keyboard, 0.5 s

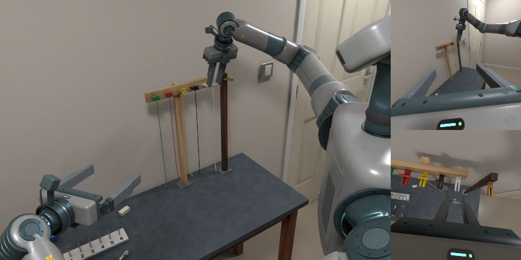R 53 441 1225, -19 93 32, 86 0 51, 34. L -233 455 624, 36 16 92, 93 -1 -36, 128. Camera 1003, -3 48 88, 100 5 0

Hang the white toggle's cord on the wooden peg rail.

R> a18 f5 w30 x10
